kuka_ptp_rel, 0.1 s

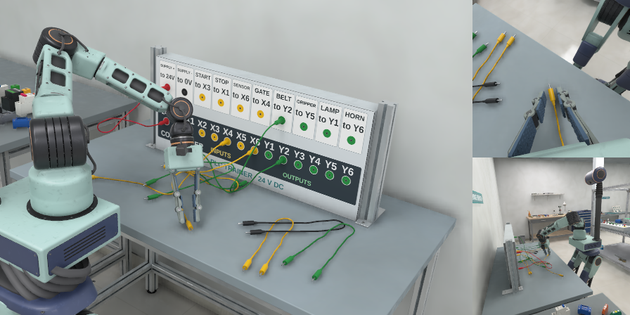R joints -53 71 -70 119 48 58 87, 357 -107 35, -33 -37 -87, -76 65 1, 27. Torso joints 346. Base. Camera -715 -863 796, 79 46 -41, 52 -85 6

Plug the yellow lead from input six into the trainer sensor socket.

PTP_REL {A1 0.19, A2 0.20, A3 0.38, A4 -0.04, A5 0.28, A6 -0.32, A7 -0.01}
